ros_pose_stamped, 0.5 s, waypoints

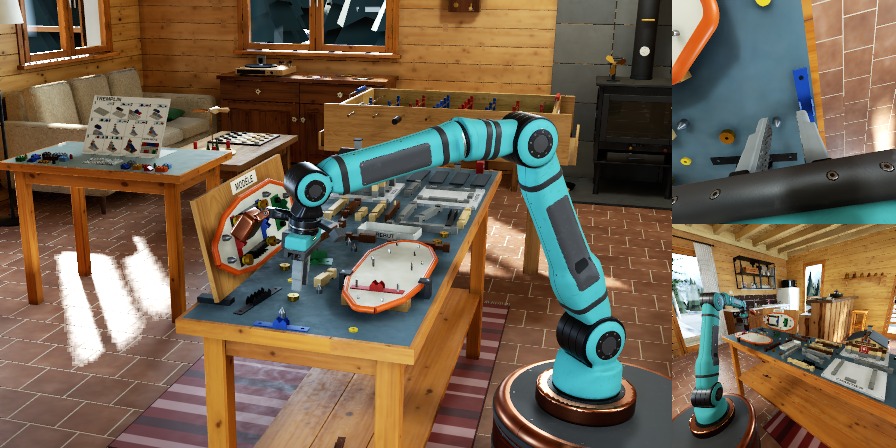R 845 210 98, 8 -4 -100, 40 92 -1, 30. Base. Camera 965 1904 735, -11 -95 -28, -99 12 0
pose: {position: {x: 0.8453, y: 0.2095, z: 0.0980}, orientation: {x: 0.203, y: 0.978, z: -0.014, w: 0.045}}
gripper: {position: 0.0298}
base: {forward: 0.0000, left: 0.0000, turn_left: 0.000}

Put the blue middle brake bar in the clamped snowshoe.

pose: {position: {x: 0.8890, y: 0.2262, z: 0.0570}, orientation: {x: 0.203, y: 0.979, z: -0.002, w: 0.001}}
base: {forward: 0.0000, left: -0.0001, turn_left: 0.000}
